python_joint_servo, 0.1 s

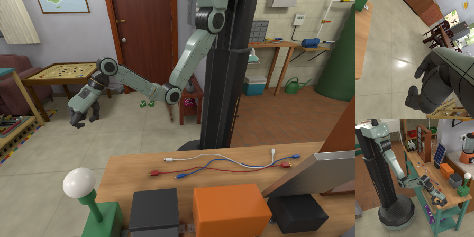R joints 12 30 100 7 -88 -33, 733 -113 155, 14 -26 -95, 95 31 6, 12, tips 22 34 129, 23 77 131, 8 53 90, -14 48 80. Torso joints 560. Base. Camera 837 583 557, -57 -62 -55, -73 68 -1
arm.servo_j([0.210, 0.522, 1.753, 0.120, -1.529, -0.574])
arm.gripper.move(0.012)
arm.move_thumb(0.022, 0.034, 0.129)
arm.move_index(0.023, 0.077, 0.131)
arm.move_middle(0.008, 0.053, 0.090)
arm.move_ring(-0.014, 0.048, 0.080)
torso.move(0.560)
base.move(0.000, 0.000, 0.000)

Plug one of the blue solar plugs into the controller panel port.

arm.servo_j([0.116, 0.462, 1.784, 0.070, -1.461, -0.579])
arm.gripper.move(0.008)
arm.move_thumb(0.022, 0.037, 0.127)
arm.move_index(0.024, 0.072, 0.129)
arm.move_middle(0.008, 0.053, 0.087)
arm.move_ring(-0.014, 0.048, 0.077)
